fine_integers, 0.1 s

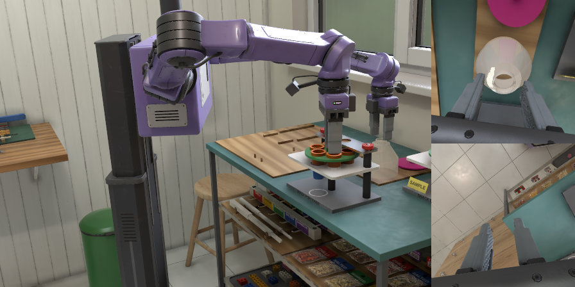R 455 -355 266, 0 0 -100, -6 100 0, 32. L 659 130 141, 0 0 -100, 46 -89 0, 52. Base. Camera 324 -1486 634, -11 95 -30, 99 10 -7
45467,-35519,26597,1008,-31384,77,3181,65880,13010,14071,30477,7483,-48,5169,0,0,0

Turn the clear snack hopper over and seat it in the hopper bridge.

45485,-35511,26595,1009,-31383,78,3181,65912,12935,12492,30506,7500,2,5169,0,-1,-1
